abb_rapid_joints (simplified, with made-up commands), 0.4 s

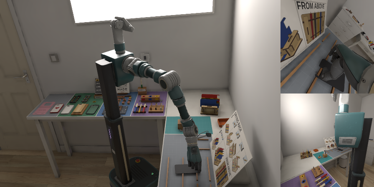R joints 27 96 -112 75 62 -28 146, 21 -738 28, -1 -2 -100, -59 -81 2, 30, tips 16 16 107, 16 78 107, 6 43 74, -10 40 66, -22 39 59. Torso joints 805. Base. Camera -796 -1478 1115, 49 74 -46, 80 -59 -11
MoveAbsJ [27.4,95.6,-111.7,74.7,61.9,-28.5,146.1], v10, fine, tool0;
g_MoveTo 30.0;
Set_thumb [16.0,15.7,107.1];
Set_index [15.9,78.3,107.3];
Set_middle [6.1,43.1,73.9];
Set_ring [-9.8,39.9,66.0];
Set_little [-21.6,39.4,59.1];
Set_torso [805.4];
Set_base [0.0,0.0,0.0];

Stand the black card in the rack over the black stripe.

MoveAbsJ [27.3,95.4,-111.8,74.7,61.5,-28.5,146.8], v10, fine, tool0;
g_MoveTo 30.2;
Set_thumb [16.3,15.6,106.6];
Set_index [15.7,78.9,107.0];
Set_middle [6.1,43.1,74.0];
Set_ring [-9.9,39.8,66.0];
Set_little [-21.3,39.4,58.5];
